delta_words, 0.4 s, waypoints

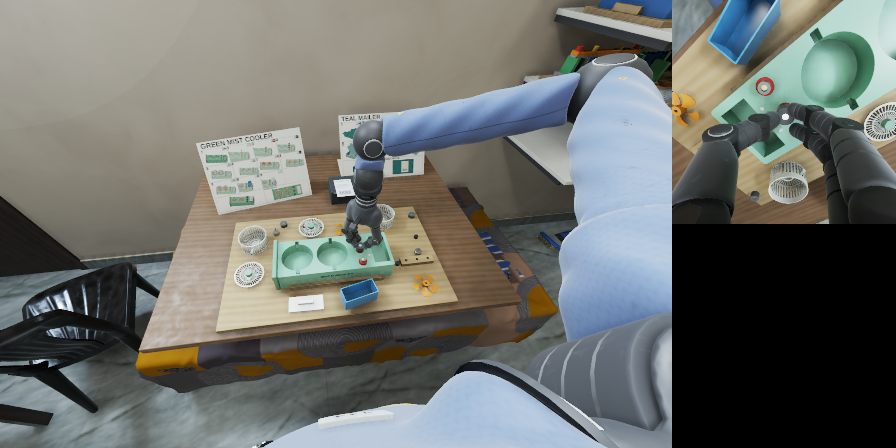R 81 661 537, 0 100 0, -84 0 54, 9, tips 0 -16 177, 15 13 177, -15 18 179. Base. Head -18 47. Camera 1595, 0 73 68, 100 0 0

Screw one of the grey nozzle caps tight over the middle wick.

R left 2 down 3 near 2 cw 42 open 5t500500500i500512505m500496498 B500500500
